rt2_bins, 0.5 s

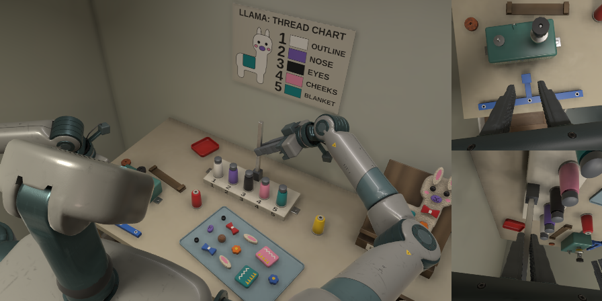R 745 -57 149, 20 74 -64, -97 26 -1, 11. L 495 333 100, 26 -6 -96, -23 -97 0, 41. Base. Camera -133 -248 921, 71 25 -65, 32 -95 -1

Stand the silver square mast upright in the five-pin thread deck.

0 128 128 123 128 128 128 255 128 128 128 128 128 128 174 128 128 128
